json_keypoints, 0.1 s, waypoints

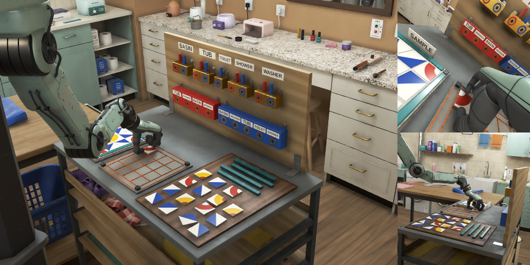R 731 188 13, 3 -1 -100, 94 -33 3, 25, tips 22 26 129, 22 86 131, 8 54 75, -14 51 67. Base. Camera -563 -786 893, 78 44 -45, 48 -88 -4
{"arm": {"points": [727.9, 188.7, 133.2, 709.8, 195.1, 12.5, 752.7, 180.2, 13.9], "thumb": [22.0, 25.8, 129.3], "index": [22.2, 86.5, 130.6], "middle": [7.8, 54.1, 75.4], "ring": [-13.7, 51.3, 67.5]}, "base": [0.0, 0.0, 0.000]}

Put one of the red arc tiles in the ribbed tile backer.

{"arm": {"points": [728.1, 188.9, 133.1, 717.4, 192.8, 12.7, 745.6, 183.0, 13.6], "thumb": [22.0, 27.8, 128.3], "index": [22.2, 84.5, 129.6], "middle": [7.8, 52.4, 76.9], "ring": [-13.7, 50.5, 68.0]}, "base": [0.0, 0.0, 0.001]}
